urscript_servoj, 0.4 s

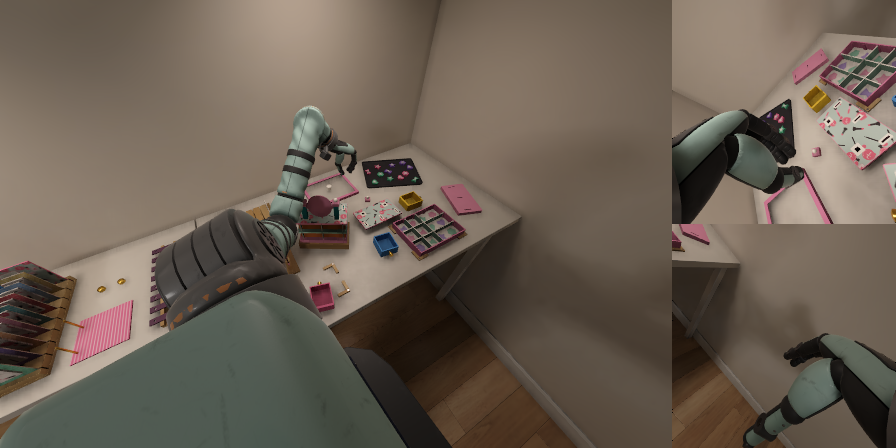R joints 46 65 -40 139 83 -113 109, 398 -199 237, 0 0 -100, 100 0 0, 81, tips 13 -10 103, 18 89 104, 3 90 105. L joints 19 38 41 93 85 -121 12, 424 553 202, 0 1 -100, -99 11 0, 13, tips 13 -27 104, 18 -52 105, 4 -52 106. Torso joints 311. Base. Head 55 47. Camera 69 66 637, 34 56 -76, 82 -57 -5
servoj([0.7991, 1.1303, -0.6942, 2.4324, 1.4423, -1.9736, 1.9095]) # right
rq_move(0) # right
set_thumb([0.013, -0.010, 0.103]) # right
set_index([0.018, 0.089, 0.104]) # right
set_middle([0.003, 0.090, 0.105]) # right
servoj([0.3296, 0.6700, 0.7243, 1.6273, 1.4836, -2.1053, 0.2008]) # left
rq_move(214) # left
set_thumb([0.013, -0.027, 0.104]) # left
set_index([0.018, -0.052, 0.105]) # left
set_middle([0.004, -0.052, 0.106]) # left
set_torso([0.311])
set_base([0.000, 0.000, 0.0000])
set_head([0.9596, 0.8207])

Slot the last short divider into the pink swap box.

servoj([0.8009, 1.1305, -0.6945, 2.4324, 1.4444, -1.9753, 1.9107]) # right
servoj([0.1830, 0.7597, 0.9157, 1.5539, 1.6507, -2.1509, 0.0663]) # left
set_thumb([0.013, -0.026, 0.104]) # left
set_base([0.000, 0.000, -0.0005])
